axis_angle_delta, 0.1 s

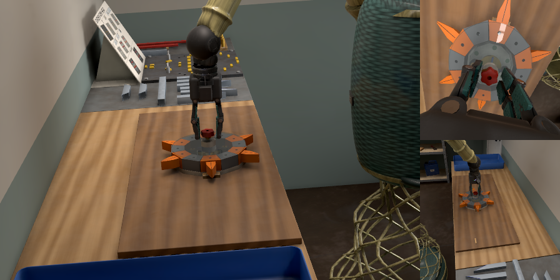R 586 122 105, 1 1 -100, -100 -6 -1, 42. Camera 440 1735 704, 8 -93 -36, -100 -6 -6

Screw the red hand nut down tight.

position: 0.0 0.0 -0.1; rotation: 0.00 0.00 1.00 28.5
